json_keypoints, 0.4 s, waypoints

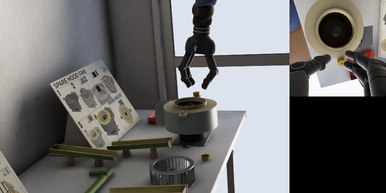R 724 -351 994, 14 0 -99, 99 -5 14, 34, tips 0 -29 177, 15 27 178, -15 27 178. Base. Camera 38 1237 1412, 48 -84 -26, -87 -48 -9
{"arm": {"points": [706.2, -351.2, 1113.0, 697.0, -349.4, 990.4, 750.2, -352.0, 998.1], "thumb": [0.0, -29.0, 176.8], "index": [15.2, 27.5, 178.0], "middle": [-15.2, 27.1, 177.7]}, "base": [0.0, 0.0, 0.000]}

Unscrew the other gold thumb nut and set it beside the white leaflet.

{"arm": {"points": [740.3, -384.7, 1108.2, 714.2, -378.4, 988.2, 766.6, -392.4, 988.3], "thumb": [0.0, -29.2, 176.9], "index": [15.2, 28.0, 177.9], "middle": [-15.2, 26.3, 177.0]}, "base": [-0.1, 0.0, -0.001]}
